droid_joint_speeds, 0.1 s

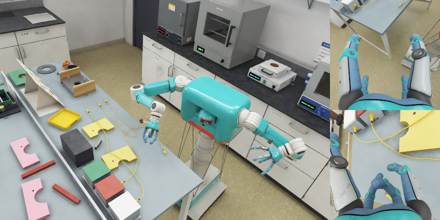R joints 70 49 -52 117 -129 76 53, 532 -103 120, 63 31 -71, -63 -31 -71, 67, tips 0 -98 105, 15 0 124, 0 -17 79, -15 0 123. L joints -26 57 71 127 -57 94 -89, 239 447 188, 51 -59 -62, -44 -80 41, 126, tips 0 73 123, 73 0 123, 0 -73 123, -73 0 123. Torso joints 369. Base. Camera 1316 645 1214, -61 -50 -61, -68 73 8

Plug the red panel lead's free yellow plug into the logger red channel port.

[-0.22, 0.23, 0.05, 0.34, 0.22, -0.39, -0.50, 0.47, 0.000, 0.000, 0.000, 0.000, 0.000, 0.000, 0.000, 0.000, 0.000, 0.000, 0.000, 0.000, 0.00, 0.00, 0.01, 0.00, 0.00, 0.00, 0.00, 0.00, 0.000, 0.000, 0.000, 0.000, 0.000, 0.000, 0.000, 0.000, 0.000, 0.000, 0.000, 0.000, 0.000, 0.000, 0.000, 0.00]
